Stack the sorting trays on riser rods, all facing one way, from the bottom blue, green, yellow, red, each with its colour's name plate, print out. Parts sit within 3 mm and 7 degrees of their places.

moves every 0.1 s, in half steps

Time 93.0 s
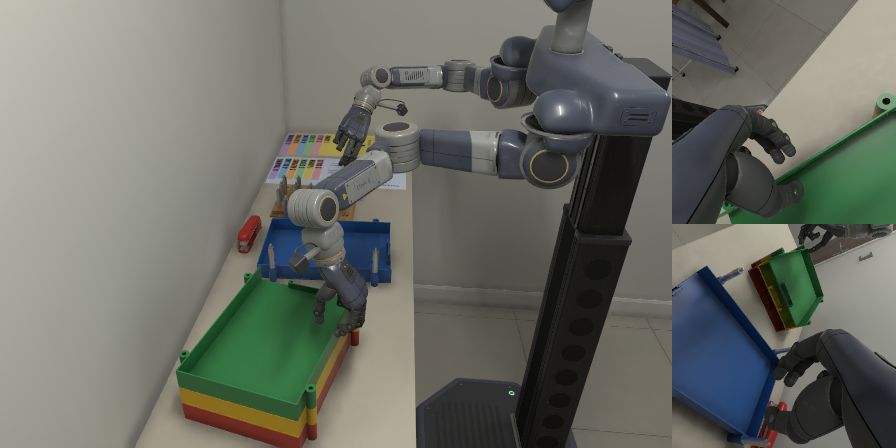C532 R507664597458591499491494401028t515525624i524568625m507569625r490541566l479539559e594626662 L497681450468594511411466532026t516474625i524433626m507433625r490460567l478461560e533621518

R457526533488540483500e484490498 L502500498
R437538551482556480500e479490496
R423552571478570478500e477492494
R419560591478580478500e473492493
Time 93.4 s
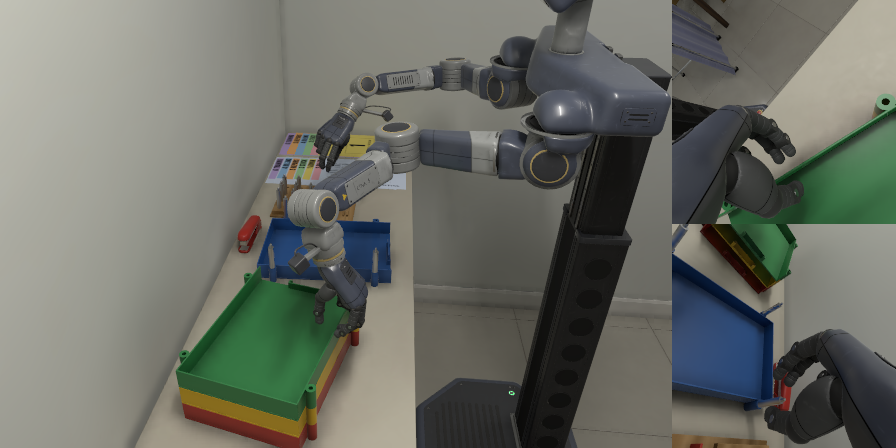C532 R496672605470595500458487410028t515525624i524568625m507569625r490541566l479539559e590624661 L497681450468594511411466532026t516474625i524433626m507433625r490460567l478461560e533621518

R419560607478586482500e473488493
R424554619479586488500e475488493
R437544621481578496500e477490492
R450532612486566501500e479492492
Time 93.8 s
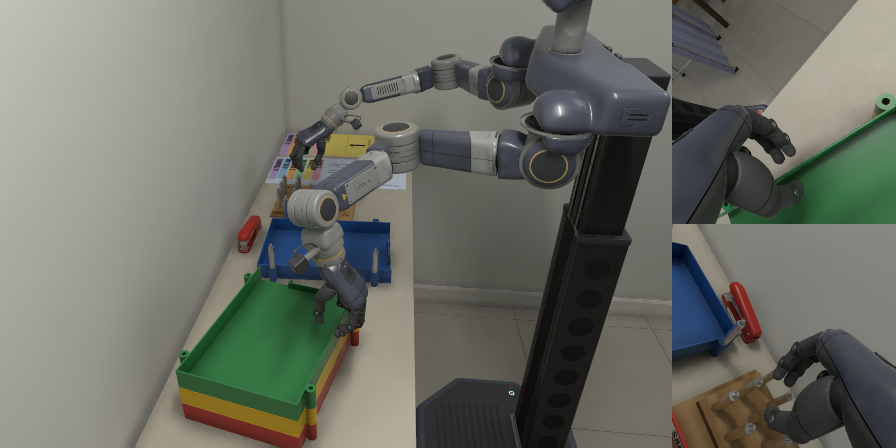C532 R478686633482598498410483461028t515525624i524568625m507569625r490541566l479539559e584622660 L497681450468594511411466532026t516474625i524433626m507433625r490460567l478461560e533621518

R464518594490552503500e479496492
R477508565492536505500e483498494
R489502531496518504500
R499500508500506502500
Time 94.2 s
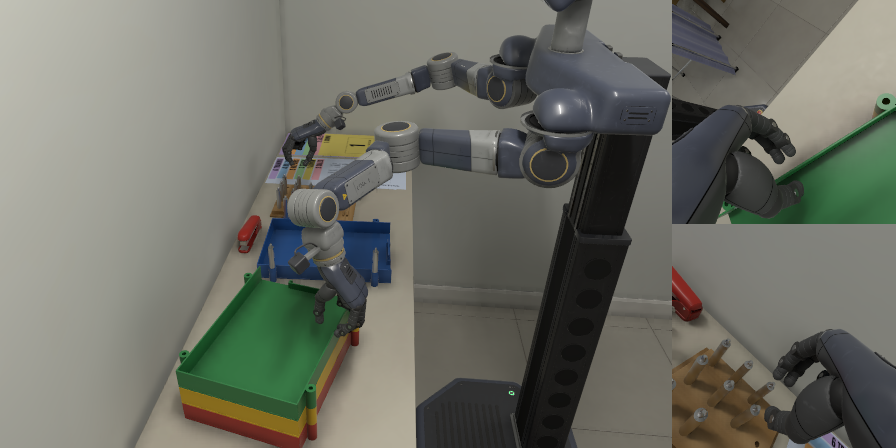C532 R472689648479598497403479488028t515525624i524568625m507569625r490541566l479539559e582621659 L497681450468594511411466532026t516474625i524433626m507433625r490460567l478461560e533621518

hold
hold
hold
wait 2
R504496496
